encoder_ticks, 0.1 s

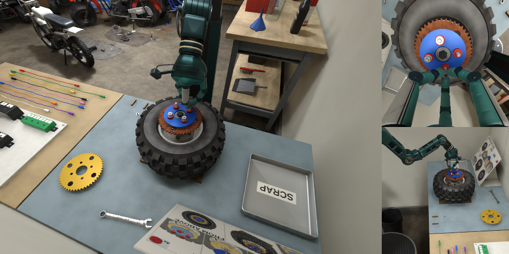R joints -11 28 87 -8 -76 -168, 587 84 236, 0 1 -100, -100 3 0, 9, tips 0 -13 152, 11 7 152, -11 6 152. Torso joints 835. Base. Camera 995 174 615, -63 -13 -77, -22 98 1
1923,2372,3038,1955,1180,138,9,0,-13,152,11,7,152,-11,6,152,835,0,0,2048

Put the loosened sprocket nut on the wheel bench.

1934,2376,3081,1953,1131,133,0,0,-6,149,6,2,149,-4,1,149,835,0,0,2048
